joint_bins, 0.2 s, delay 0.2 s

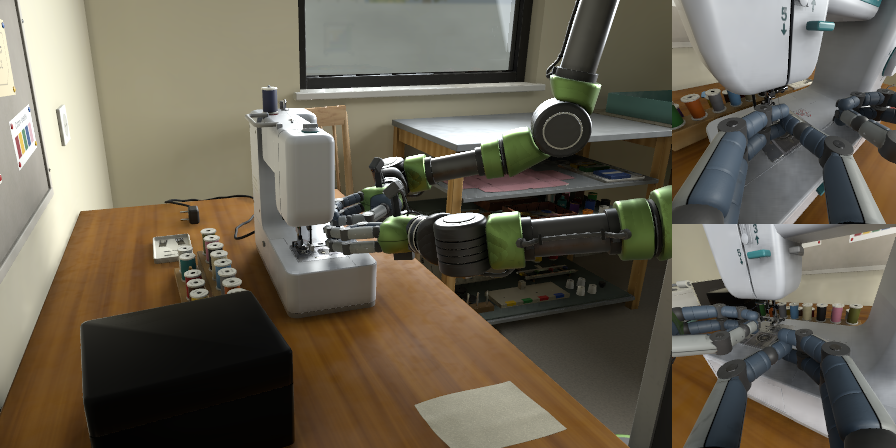R joints 25 1 74 83 -98 -12, 560 -194 107, 82 56 -10, 56 -83 0, 0, tips 0 0 142, 12 2 145, -12 2 145. L joints -25 3 76 87 -46 -3, 582 -117 108, 84 -51 -17, -52 -85 -6, 0, tips 0 4 144, 12 -3 146, -12 -3 145. Torso joints 636. Base. Camera 721 726 433, -16 -93 -34, -99 17 0

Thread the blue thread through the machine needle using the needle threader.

128 128 128 128 128 128 1 128 128 128 128 128 128 128 128 128 128 128 128 128 128 128 0 128 128 128 128 128 128 128 128 128 128 128 128 128
